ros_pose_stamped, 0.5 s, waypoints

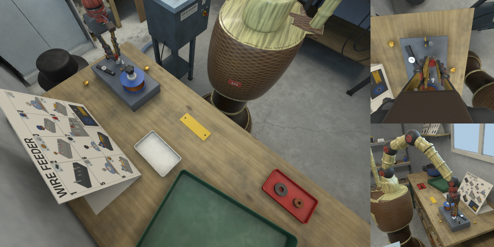R 324 -529 877, 1 0 -100, -95 33 -1, 19. Camera 748 3 1438, -40 -17 -90, -43 90 2
pose: {position: {x: 0.3242, y: -0.5289, z: 0.8772}, orientation: {x: -0.581, y: 0.814, z: -0.003, w: 0.001}}
gripper: {position: 0.0187}

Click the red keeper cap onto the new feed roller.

pose: {position: {x: 0.3241, y: -0.5297, z: 0.8642}, orientation: {x: -0.581, y: 0.814, z: -0.003, w: 0.001}}
gripper: {position: 0.0096}
